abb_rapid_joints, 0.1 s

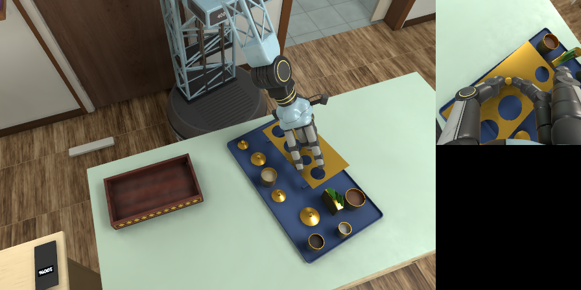R joints 44 40 32 113 44 12 -19, 772 -110 97, 50 31 -81, 67 -73 14, 9, tips 0 -18 175, 30 102 174, 0 14 178, -30 106 172. Torso joints 472. Camera 1080 -630 948, -46 26 -85, 54 84 -3
MoveAbsJ [43.6,40.2,31.5,112.6,44.1,12.5,-19.1], vmax, fine, tool0;
g_MoveTo 9.3;
Set_thumb [0.0,-18.2,175.2];
Set_index [30.3,102.5,173.7];
Set_middle [0.0,14.4,177.6];
Set_ring [-30.3,105.6,171.8];
Set_torso [471.8];

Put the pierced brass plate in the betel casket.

MoveAbsJ [42.8,38.7,30.5,112.5,43.8,13.8,-17.9], vmax, fine, tool0;
g_MoveTo 0.0;
Set_thumb [0.0,1.3,166.6];
Set_index [30.3,108.5,169.1];
Set_middle [0.0,-15.7,161.6];
Set_ring [-30.3,105.3,171.6];
